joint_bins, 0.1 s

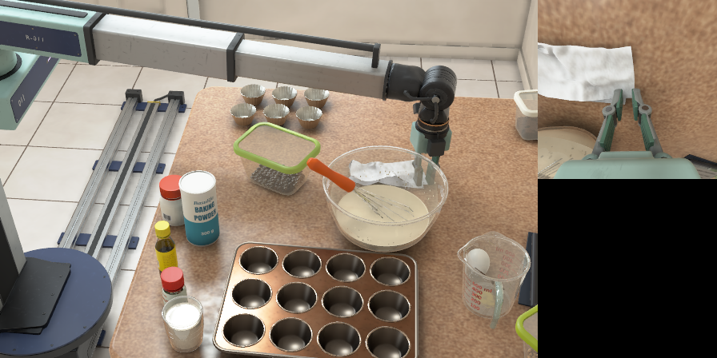R joints 9 88 295 295 -1 -89 65, 1081 -160 916, -2 -1 -100, 96 28 -2, 15. Torso joints 690. Base. Camera 933 -1505 1988, -11 77 -63, 99 12 -3

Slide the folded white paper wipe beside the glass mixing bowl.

128 128 128 128 128 128 128 23 128 128 128 128
